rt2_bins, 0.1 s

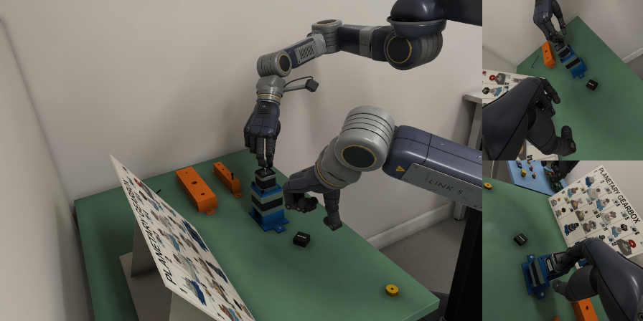R 454 -277 152, 5 2 -100, 71 71 5, 16, tips 15 33 125, 23 62 125, 6 65 125, -10 41 65, -21 39 60. L 510 1 171, 0 0 -100, -10 100 0, 27, tips 16 -18 107, 16 -76 108, 6 -44 74, -10 -40 66, -22 -39 60. Base. Camera 845 470 607, -34 -81 -47, -90 43 -9

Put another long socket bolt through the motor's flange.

0 128 128 132 128 128 128 207 128 128 128 128 128 128 128 127 128 128 128 129 128 128 128 128 128 128 128 128 128 183 128 128 128 128 128 128 128 128 128 128 128 128 128 128 128 128 128 128
